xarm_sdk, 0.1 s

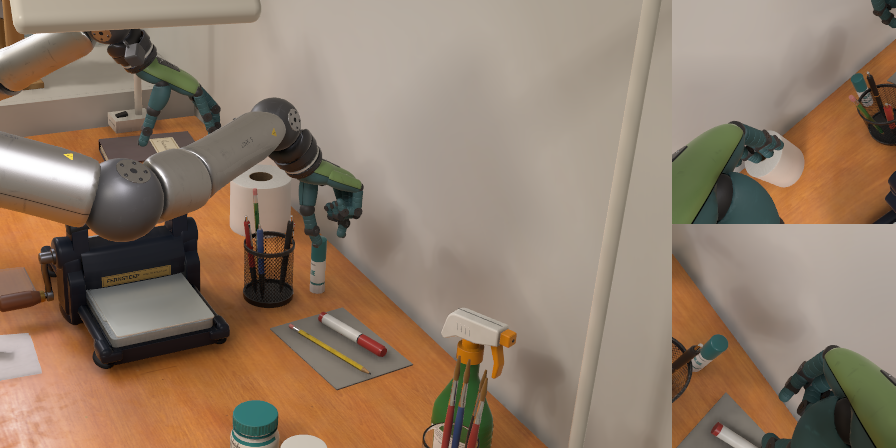R 732 -41 917, 5 -13 -99, 93 37 0, 20, tips 15 22 124, 15 71 125, 6 43 74, -10 40 66, -21 39 59. L 570 226 989, 0 0 -100, -100 0 0, 96, tips 15 12 123, 21 -106 124, 4 -106 125, -13 -107 122, -28 -104 102. Camera 153 -1439 1665, 35 83 -44, 93 -37 5
right.set_servo_cartesian([732.1, -41.3, 917.4, -179.8, 8.0, 111.6])
right.set_gripper_position(177)
right.move_thumb(14.9, 22.2, 124.0)
right.move_index(15.0, 71.4, 125.4)
right.move_middle(6.5, 43.0, 73.6)
right.move_ring(-9.6, 40.3, 66.3)
right.move_little(-21.3, 38.8, 59.3)
left.set_servo_cartesian([569.9, 225.8, 989.5, 180.0, 0.0, -90.0])
left.set_gripper_position(850)
left.move_thumb(15.0, 11.9, 123.1)
left.move_index(21.1, -105.6, 124.2)
left.move_middle(4.0, -106.2, 125.3)
left.move_ring(-12.6, -106.9, 121.5)
left.move_little(-28.1, -104.4, 102.2)

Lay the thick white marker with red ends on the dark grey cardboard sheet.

finish()
